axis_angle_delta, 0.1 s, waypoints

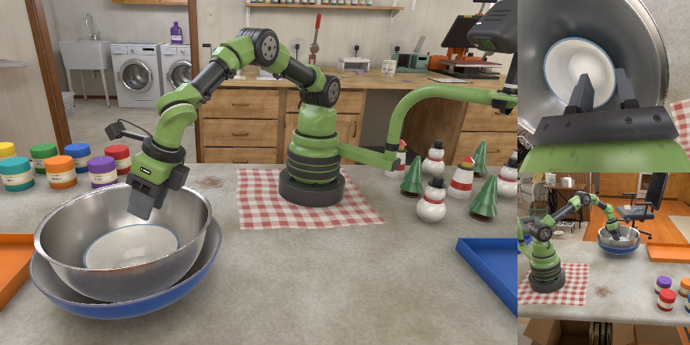R 465 -30 130, 25 -26 -93, -84 -53 -8, 36. Camera 714 469 426, -67 -62 -40, -69 73 2

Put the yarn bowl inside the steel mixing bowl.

position: -2.7 0.2 6.8; rotation: 0.40 -0.92 0.03 0.7; gripper: 5.5
